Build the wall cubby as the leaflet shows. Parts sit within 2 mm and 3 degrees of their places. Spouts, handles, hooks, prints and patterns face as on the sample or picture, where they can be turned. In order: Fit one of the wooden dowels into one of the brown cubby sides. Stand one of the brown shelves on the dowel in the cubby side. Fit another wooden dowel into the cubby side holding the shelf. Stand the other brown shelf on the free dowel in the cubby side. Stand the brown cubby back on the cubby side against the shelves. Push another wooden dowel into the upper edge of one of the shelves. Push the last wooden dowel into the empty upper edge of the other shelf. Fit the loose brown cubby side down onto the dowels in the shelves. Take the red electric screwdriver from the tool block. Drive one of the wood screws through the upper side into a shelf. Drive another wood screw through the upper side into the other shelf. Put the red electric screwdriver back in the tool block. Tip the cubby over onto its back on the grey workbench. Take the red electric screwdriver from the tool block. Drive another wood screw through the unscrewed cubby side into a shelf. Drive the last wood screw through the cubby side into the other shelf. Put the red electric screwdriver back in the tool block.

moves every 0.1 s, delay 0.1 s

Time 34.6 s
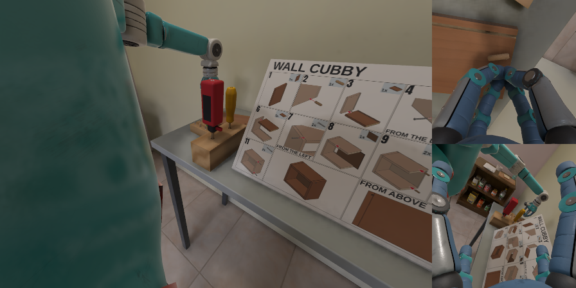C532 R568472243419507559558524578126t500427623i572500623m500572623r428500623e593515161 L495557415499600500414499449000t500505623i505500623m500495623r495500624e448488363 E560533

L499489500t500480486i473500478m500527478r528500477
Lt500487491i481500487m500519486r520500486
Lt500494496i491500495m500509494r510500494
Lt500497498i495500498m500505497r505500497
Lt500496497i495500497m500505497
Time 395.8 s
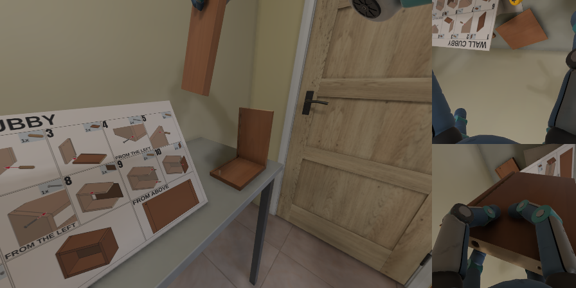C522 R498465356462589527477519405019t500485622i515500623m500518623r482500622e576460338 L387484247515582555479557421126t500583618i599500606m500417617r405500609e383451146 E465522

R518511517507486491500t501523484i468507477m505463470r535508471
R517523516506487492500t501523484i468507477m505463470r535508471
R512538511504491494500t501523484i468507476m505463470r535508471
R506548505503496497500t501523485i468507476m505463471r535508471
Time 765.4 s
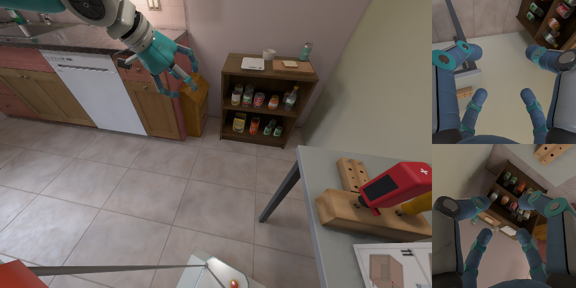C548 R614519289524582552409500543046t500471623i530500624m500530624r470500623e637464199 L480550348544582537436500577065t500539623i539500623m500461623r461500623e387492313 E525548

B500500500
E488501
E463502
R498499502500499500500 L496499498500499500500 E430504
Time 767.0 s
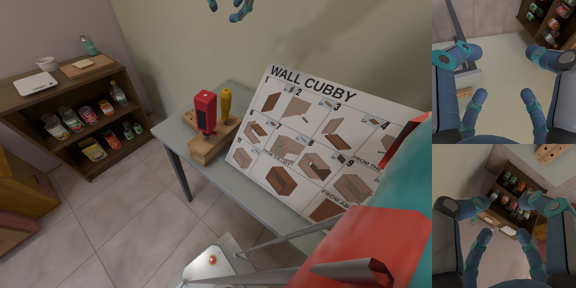C551 R506518360466582546419500441046t500471623i530500624m500530624r470500623e595463337 L388549272489582556402500481065t500539623i539500623m500461623r461500623e375491173 E464551

hold
R500499500
R500502500e501507500 L500502500
R500508499e501518500 L500509499e500510500
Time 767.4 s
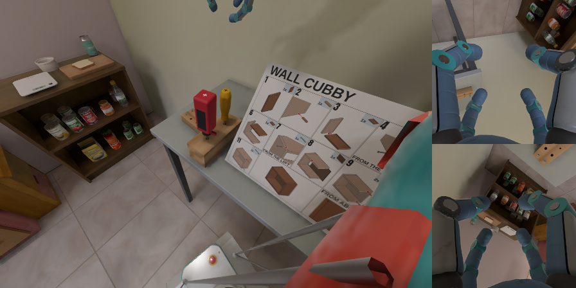C551 R506518360466582546419500441046t500471623i530500624m500530624r470500623e595464337 L388549272489582556402500481065t500539623i539500623m500461623r461500623e375491173 E464551

R501517499e501529500 L501516499e500517500
R500522500e501534500 L501522500e500522500
R500526499e500535500 L501526500e501525501
R500523499e500531500 L500523499e501522500
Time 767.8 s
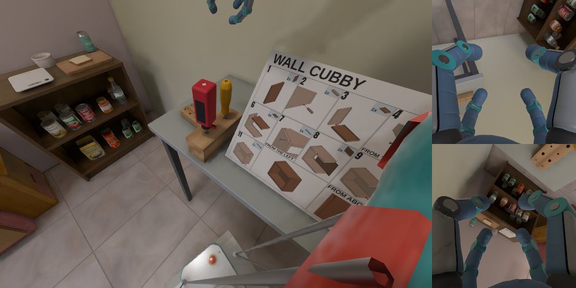C551 R506520360466582546419500441046t500471623i530500624m500530624r470500623e595469337 L388550272489582556402500481065t500539623i539500623m500461623r461500623e375492173 E464551

R501517500e501526499 L500518499e500519500
R501517499e501525499 L500517499e499518500
R500517499e500527500 L501516500e499519500
R500511499e500524500 L501511500e499515500
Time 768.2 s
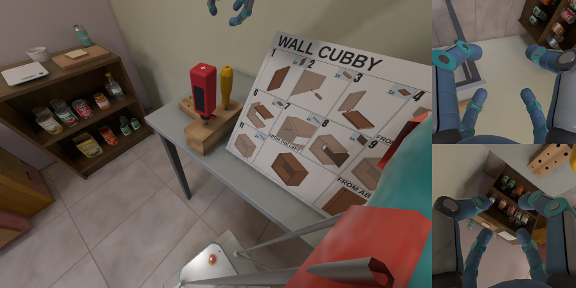C551 R506520360466582546419500441046t500471623i530500624m500530624r470500623e596472337 L388550272489582556402500481065t500539623i539500623m500461623r461500623e375492173 E464551

Re500515499
Re500504500 Le500501500
R501499500
hold
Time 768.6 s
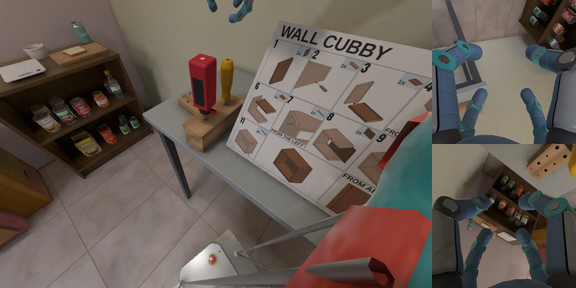C551 R506518360466582546419500441046t500471623i530500624m500530624r470500623e596473337 L388549272489582556402500481065t500539623i539500623m500461623r461500623e374491173 E464551

hold
hold
Re500488501
R500499499e498478502 Le500501500
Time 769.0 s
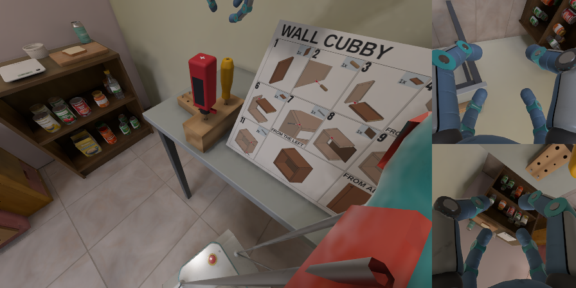C551 R506519360466582546419500441046t500471623i530500624m500530624r470500623e596471337 L388549272489582556402500481065t500539623i539500623m500461623r461500623e374491173 E464551

Re497476502 Le500501499
Re496478501
Re498479500
Re496479500
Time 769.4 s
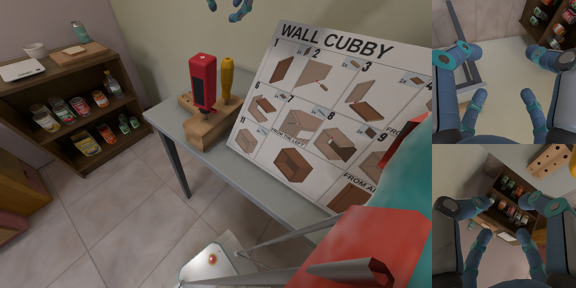C551 R506518360466582547419500441046t500471623i530500624m500530624r470500623e594460337 L388548272489582556402500481065t500539623i539500623m500461623r461500623e374491173 E464551

Re495479500
Re495480500
Re494484500
R501498500e494482499
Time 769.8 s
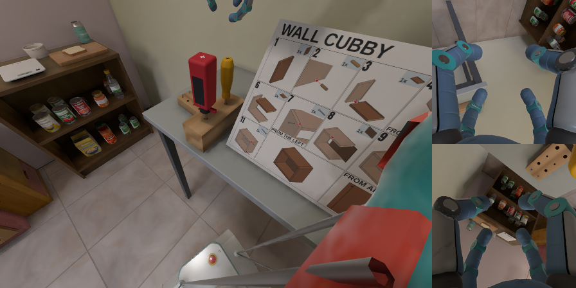C551 R506519360466582546419500441046t500471623i530500624m500530624r470500623e592453337 L388549272489582556402500481065t500539623i539500623m500461623r461500623e375491173 E464551

Re494484499
hold
hold
hold
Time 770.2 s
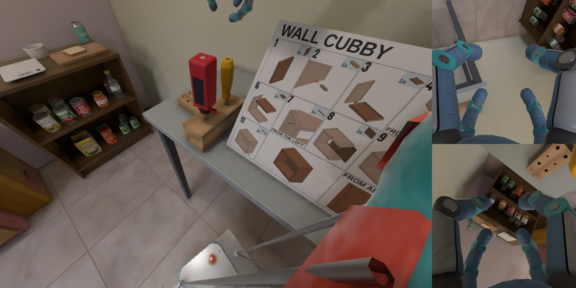C551 R506519360466582546419500442046t500471623i530500624m500530624r470500623e591449337 L388549272489582556402500481065t500539623i539500623m500461623r461500623e374491173 E464551

hold
hold
E499487
E498463
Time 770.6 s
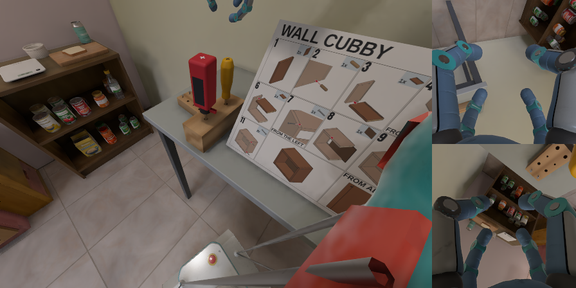C550 R506519360466582546419500441046t500471623i530500624m500530624r470500623e591449337 L388549272489582556402500481065t500539623i539500623m500461623r461500623e375491173 E464551

E496439
E496432
E497447
hold
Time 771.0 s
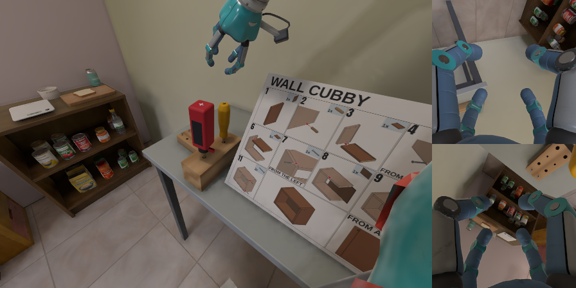C535 R504524358465582546420500440046t500471623i530500624m500530624r470500623e589454336 L388554267488582556402500480065t500539623i539500623m500461623r461500623e376496169 E463535

hold
hold
hold
hold
